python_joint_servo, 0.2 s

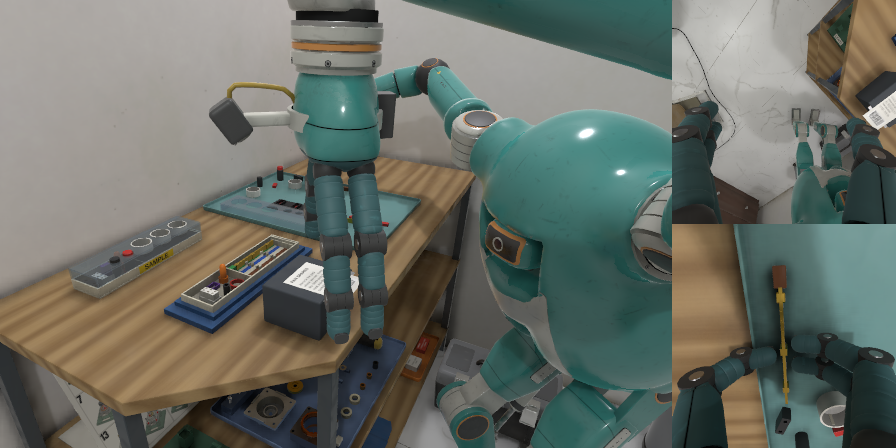R joints 106 126 -104 88 111 -69 -71, 314 -669 12, 0 0 -100, 64 77 -1, 13, tips 0 -16 130, 12 15 130, -12 14 130. L joints 156 75 -102 83 -59 103 -51, 522 263 288, 0 0 -100, 0 -100 0, 126, tips 0 75 145, 12 -74 147, -12 -74 147. Torso joints 354. Base. Camera 593 555 462, -22 -88 -42, -97 23 3
right.servo_j([1.846, 2.205, -1.821, 1.543, 1.931, -1.202, -1.233])
right.gripper.move(0.013)
right.move_thumb(0.000, -0.016, 0.130)
right.move_index(0.012, 0.015, 0.130)
right.move_middle(-0.012, 0.014, 0.130)
left.servo_j([2.718, 1.306, -1.773, 1.451, -1.038, 1.804, -0.885])
left.gripper.move(0.126)
left.move_thumb(0.000, 0.075, 0.145)
left.move_index(0.012, -0.074, 0.147)
left.move_middle(-0.012, -0.074, 0.147)
torso.move(0.354)
base.move(0.000, 0.000, 0.000)

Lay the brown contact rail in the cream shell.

right.servo_j([1.846, 2.206, -1.820, 1.543, 1.931, -1.202, -1.233])
right.gripper.move(0.006)
right.move_thumb(0.000, -0.011, 0.130)
right.move_index(0.012, 0.011, 0.130)
right.move_middle(-0.012, 0.010, 0.130)
